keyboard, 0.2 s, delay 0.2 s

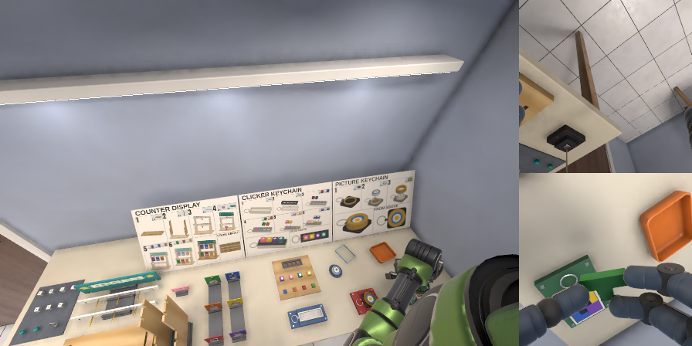R 541 831 294, 24 90 36, 2 -38 93, 18, tips 0 -20 129, 12 21 131, -12 9 130. L -583 775 -125, -33 94 -5, -49 -22 -84, 126, tips 0 75 145, 12 -74 147, -12 -74 147. Base. Camera 1751, 0 69 72, 100 0 0

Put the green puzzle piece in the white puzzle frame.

R> d28 f23 s5 k8 q1 j3 x15
